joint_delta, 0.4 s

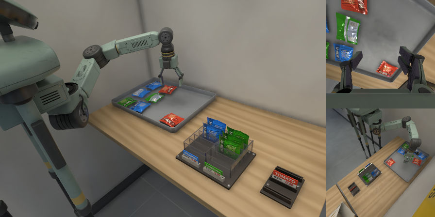R joints -44 107 81 91 73 98 -76, 751 -33 958, -1 0 -100, 45 -89 0, 92. Torso joints 619. Base. Camera 41 -764 1438, 55 65 -53, 70 -70 -12

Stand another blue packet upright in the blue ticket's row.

R474517536439492484249500 B500500500
